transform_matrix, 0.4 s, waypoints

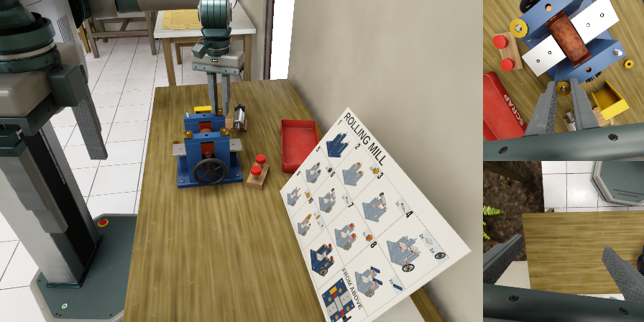R 368 -477 1139, 0 0 -100, 0 100 0, 128. L 518 13 979, 0 0 -100, -96 29 0, 22. Base. Camera 593 -789 1424, -1 79 -62, 100 2 0
right matrix: -1.000 -0.001 -0.002 0.368 -0.001 1.000 0.002 -0.477 0.002 0.002 -1.000 1.139; gripper: 0.128
left matrix: -0.286 -0.958 0.003 0.518 -0.958 0.286 0.003 0.013 -0.003 -0.002 -1.000 0.979; gripper: 0.022
base: 0.000 0.000 0.000

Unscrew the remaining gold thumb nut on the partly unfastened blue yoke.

right matrix: -1.000 -0.001 -0.002 0.368 -0.001 1.000 0.003 -0.477 0.002 0.003 -1.000 1.139
left matrix: -0.636 -0.772 0.002 0.519 -0.772 0.636 0.003 0.013 -0.004 0.000 -1.000 0.979; gripper: 0.037
